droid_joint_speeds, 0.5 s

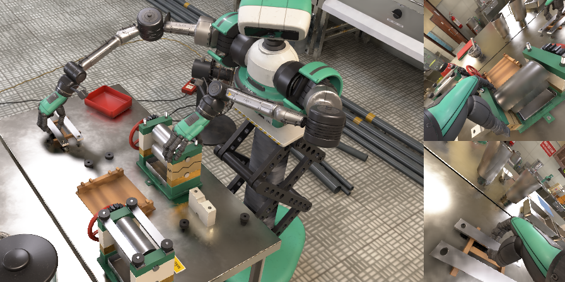R joints 103 51 -116 64 91 -36 18, 670 -402 22, 0 -1 -100, 100 -3 0, 20, tips 14 29 124, 23 64 125, 6 64 125, -10 43 56, -22 42 51. L joints 124 47 -106 129 70 -72 80, 439 72 160, -1 0 -100, -99 14 1, 95, tips 16 10 124, 20 -87 127, 3 -112 124, -13 -110 120, -28 -95 107. Torso joints 240. Base. Camera 1174 1072 1183, -50 -60 -62, -80 60 7

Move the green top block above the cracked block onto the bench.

[0.07, 0.03, 0.01, 0.06, -0.03, -0.07, 0.03, 0.65, 0.000, -0.024, 0.002, 0.001, 0.018, 0.001, 0.000, 0.017, 0.001, 0.000, -0.002, 0.005, -0.001, -0.001, 0.004, 0.16, 0.02, 0.21, -0.11, 0.34, -0.14, -0.19, 0.20, -0.004, 0.003, -0.002, 0.000, 0.002, 0.000, 0.000, 0.000, 0.000, 0.000, 0.000, 0.000, 0.000, 0.000, 0.000, 0.000, 0.000, 0.000, 0.000]
